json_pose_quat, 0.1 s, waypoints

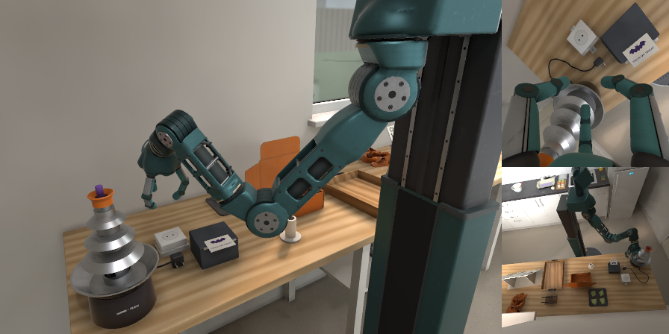R 481 -307 1033, 6 -31 -95, -34 89 -31, 57, tips 0 -37 152, 32 18 152, -32 18 152. Base. Camera 548 474 1387, -35 -86 -36, -92 39 -3
{"arm": {"position": [0.481, -0.307, 1.033], "rotation": [0.002, -0.175, 0.972, -0.158], "gripper": 0.057, "thumb": [0.000, -0.037, 0.152], "index": [0.032, 0.018, 0.152], "middle": [-0.032, 0.018, 0.152]}, "base": [0.000, 0.000, 0.000]}

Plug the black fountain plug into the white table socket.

{"arm": {"position": [0.462, -0.325, 0.937], "rotation": [0.004, -0.135, 0.973, -0.187], "gripper": 0.056, "thumb": [0.000, -0.037, 0.153], "index": [0.031, 0.019, 0.152]}, "base": [0.000, 0.000, -0.001]}
